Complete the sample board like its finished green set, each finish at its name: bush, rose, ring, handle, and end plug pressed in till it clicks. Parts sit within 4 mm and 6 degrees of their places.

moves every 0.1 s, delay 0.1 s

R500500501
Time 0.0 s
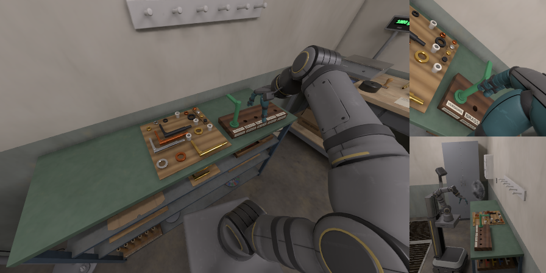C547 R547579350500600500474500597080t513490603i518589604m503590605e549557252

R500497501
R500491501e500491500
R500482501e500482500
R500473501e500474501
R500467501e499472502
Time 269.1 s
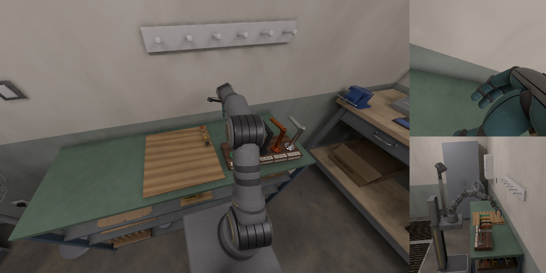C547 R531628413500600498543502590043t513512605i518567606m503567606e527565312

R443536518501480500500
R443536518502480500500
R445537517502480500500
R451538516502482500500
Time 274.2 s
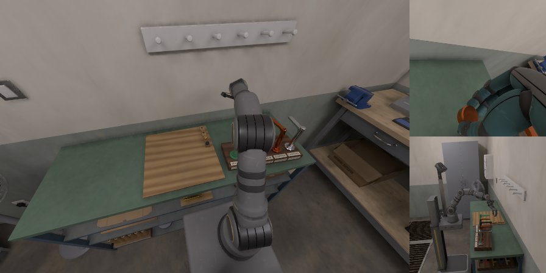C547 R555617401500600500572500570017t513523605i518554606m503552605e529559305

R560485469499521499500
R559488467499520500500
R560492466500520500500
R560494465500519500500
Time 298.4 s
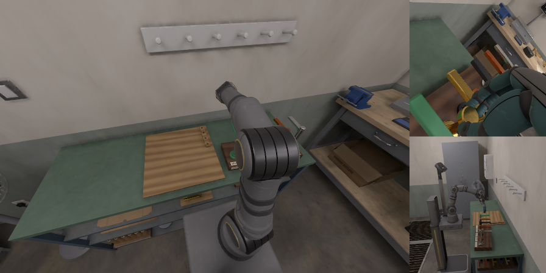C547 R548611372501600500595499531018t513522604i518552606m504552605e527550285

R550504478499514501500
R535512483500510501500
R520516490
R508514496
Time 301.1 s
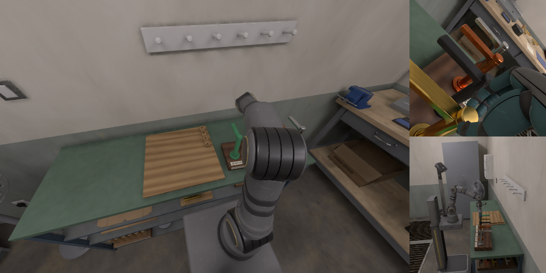C547 R566620365500600499599500517018t514522604i518553606m504552605e530549284

R500504500
hold
hold
R500501498
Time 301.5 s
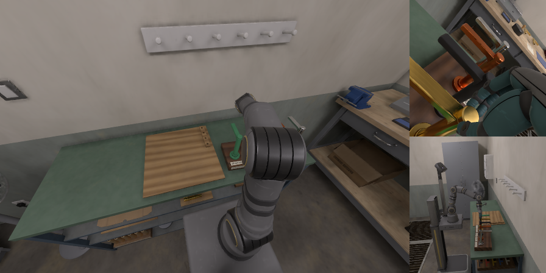C547 R566621365500600500599500517017t514522604i518553606m504552604e530549285

R500499495499500499500
R500498495
R500498497
R500497499
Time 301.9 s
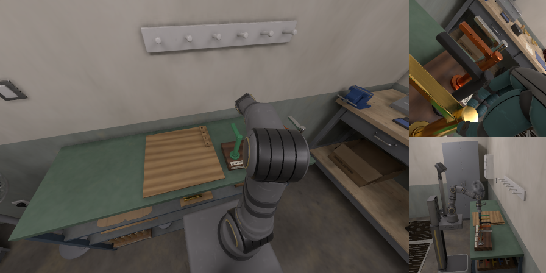C547 R566620364501600499599499517018t514522604i518553606m504552605e531549283

R500497500t500514496i499489496m500497499
Rt500516495i499488496
Rt500517495i499487496m500496499
hold
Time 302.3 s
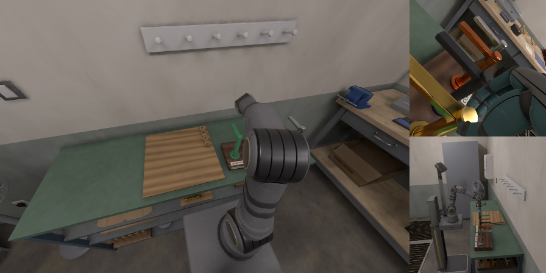C548 R565616366501600499599499517018t514522604i518553606m504552605e531545285

hold
R500499500t501509498i499493498m500498499
R500500500t501500500i500500499m500500499
Rt500499500i500501500m500501500
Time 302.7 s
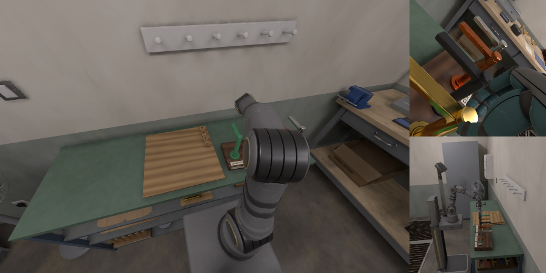C548 R565616366501600499599499517018t513522605i518553606m503552605e531545285

R500501500t500499500i500502500m500502500
R500500500t500498500i500502500m500503500
R500498500t500497500i500503500m500503500
R500495500t499492500i500510499m500509500
R500490500t499489500i500513499m500513500
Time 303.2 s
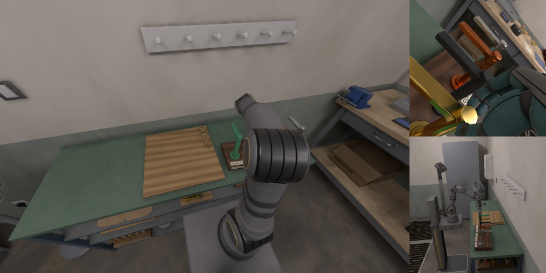C547 R565620364501600499599499517024t514519605i518556606m503555605e531549283

R502480499t499492500
R506472497500499500500t500496500
R518472491500495500500i499501500
R531476484500490500500
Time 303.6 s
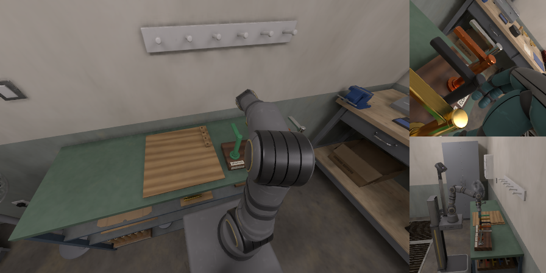C547 R566615363501600499599499517046t513510605i518569605m503568605e531549281

R544481477500486500500
R551484473500483501500
R555486471500482501500
R557487470500482500500
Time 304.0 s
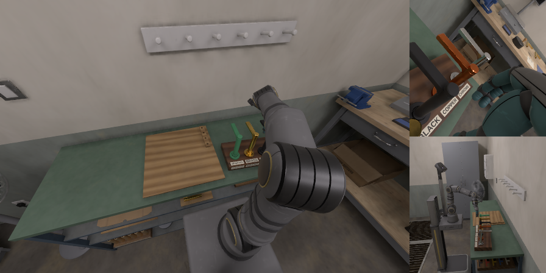C547 R578608357501600499595500531046t513509605i517568605m503568605e536548271

R557487470501482500500
R557487470501482500500
R555487472500483500500
R551488474500484499500
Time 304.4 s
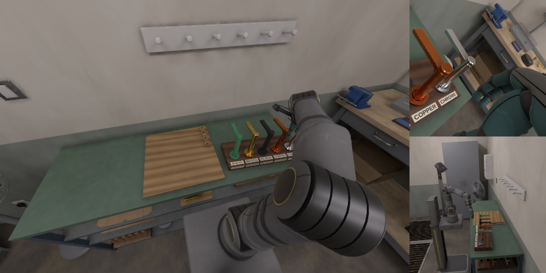C548 R597600349500600500587500550046t513509605i517568605m503568605e539544265

R541490479500487499500
R531492484500490499500
R518495491
R509498496
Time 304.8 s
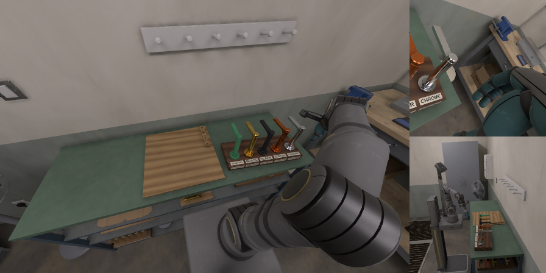C548 R611596342500600500578500563046t513509605i517568605m503568605e541545264

hold
hold
hold
hold
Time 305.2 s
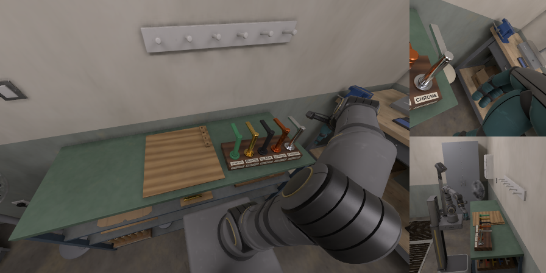C548 R614596340500600500576500565046t513509605i517568605m503568605e541545265

hold
hold
hold
hold
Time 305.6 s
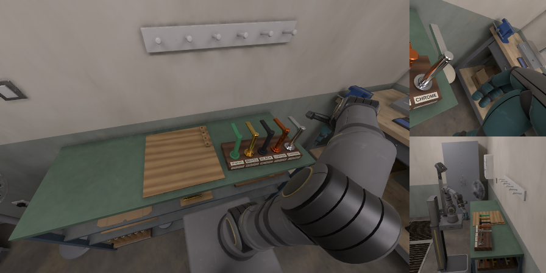C548 R614596340500600500576500565046t513509605i517568605m503568605e541545265

hold
hold
hold
hold
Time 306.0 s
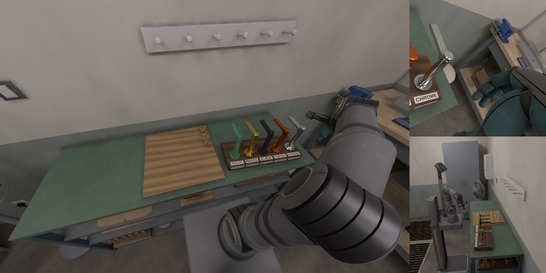C548 R614596340500600500576500565046t513509605i517568605m503568605e541545265

done
